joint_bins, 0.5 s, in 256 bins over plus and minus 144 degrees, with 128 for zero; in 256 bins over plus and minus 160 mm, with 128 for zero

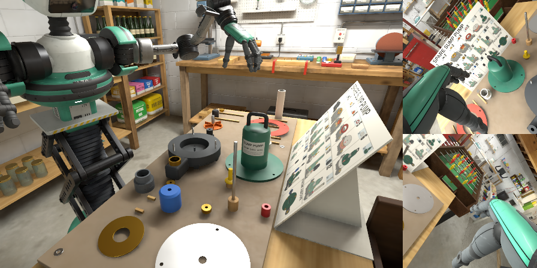R joints 97 68 -64 99 76 -68 8, 591 -315 1149, 28 -10 -96, 91 36 23, 96, tips 15 -12 123, 21 106 124, 4 106 125, -13 107 122, -28 104 102. L joints 88 69 -53 99 77 -85 21, 542 348 1122, 0 0 -100, -100 9 0, 96, tips 15 12 123, 21 -106 124, 4 -106 125, -13 -107 122, -28 -104 102. Torso joints 241. Base. Camera 973 -326 1254, -60 67 -43, 75 66 -3

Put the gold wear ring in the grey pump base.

127 128 133 126 131 114 137 255 128 128 128 128 128 128 128 128 128 128 128 128 128 128 128 128 128 128 128 128 128 128 255 128 128 128 128 128 128 128 128 128 128 128 128 128 128 128 130 128 128 128
